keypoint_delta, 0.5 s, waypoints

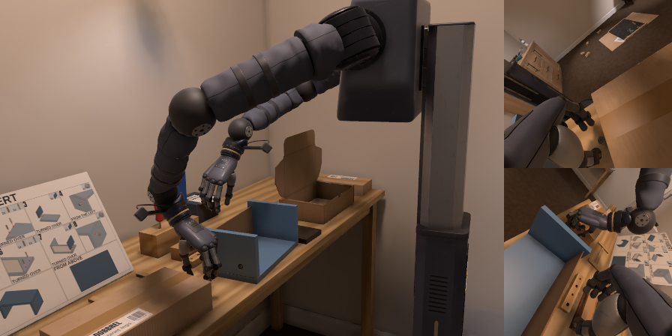R -102 421 1342, -10 99 12, -51 5 -86, 40, tips 15 19 124, 21 74 126, 4 75 125, -12 75 122, -28 77 109. L -146 515 1082, 0 100 0, -87 0 50, 35, tips 15 -22 124, 24 -72 125, 6 -72 125, -10 -40 66, -21 -39 60. Base. Camera 569, -1 23 97, 100 4 0

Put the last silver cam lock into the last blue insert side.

R500500500502500504498500496t500500501i500500500m500500500r500500500 L502508500503500498495500503t500498500i499501500m500501500r500499500l500500499 B500500500
